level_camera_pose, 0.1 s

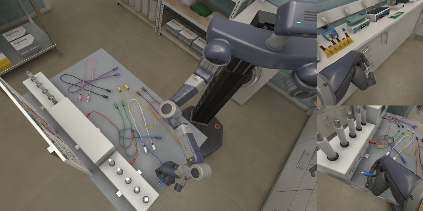R 108 931 89, -19 90 -39, -73 14 67, 3, tips 17 34 106, 18 58 108, 6 45 62, -10 43 56, -22 42 51. L 834 852 93, -39 91 -16, -39 0 92, 9, tips 17 -30 106, 18 -65 108, 7 -43 74, -10 -40 66, -21 -39 60. Base. Camera 982, 9 88 47, 100 -10 0
R527733272481590461427514567003t500500500i500500500m500500500r500500500l500500500 L709713273461591484461500592009t500500500i500500500m500500500r500500500l500500500 B500500500

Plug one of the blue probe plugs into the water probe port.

R527734272481590461427514567000t501504498i501493496m500499500l501499501
